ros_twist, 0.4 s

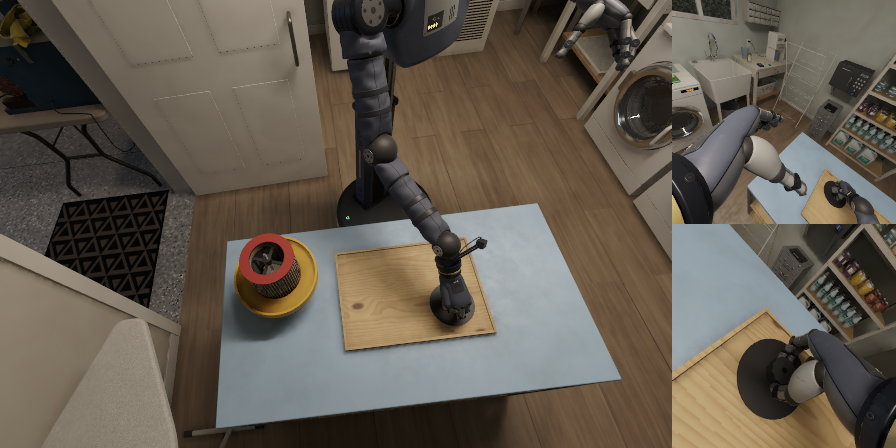R 634 -323 850, 0 0 -100, 95 -31 0, 38, tips 15 20 124, 23 72 125, 6 73 125, -10 40 66, -21 39 59. L 479 72 1380, 39 -65 -65, -88 -47 -5, 96, tips 15 12 123, 21 -106 124, 4 -106 125, -13 -107 122, -28 -104 102. Base. Camera 702 -729 1863, -43 25 -87, 60 80 -6

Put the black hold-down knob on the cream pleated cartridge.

right_twist: {linear: {x: 0.000, y: 0.000, z: 0.000}, angular: {x: 0.00, y: 0.00, z: 0.00}}
right_gripper: {position: 0.018}
right_thumb: {thumb_x: 0.010, thumb_y: 0.096, thumb_z: -0.042}
right_index: {index_x: -0.005, index_y: -0.047, index_z: -0.016}
right_middle: {middle_x: -0.002, middle_y: -0.045, middle_z: -0.021}
right_ring: {ring_x: 0.000, ring_y: -0.002, ring_z: -0.006}
right_little: {little_x: 0.002, little_y: 0.000, little_z: -0.008}
left_twist: {linear: {x: 0.000, y: 0.000, z: 0.000}, angular: {x: 0.00, y: 0.00, z: 0.00}}
left_gripper: {position: 0.096}
left_thumb: {thumb_x: 0.000, thumb_y: 0.000, thumb_z: 0.000}
left_index: {index_x: 0.000, index_y: 0.000, index_z: 0.000}
left_middle: {middle_x: 0.000, middle_y: 0.000, middle_z: 0.000}
left_ring: {ring_x: 0.000, ring_y: 0.000, ring_z: 0.000}
left_little: {little_x: 0.000, little_y: 0.000, little_z: 0.000}
cmd_vel: {linear: {x: 0.000, y: 0.000}, angular: {z: 0.000}}
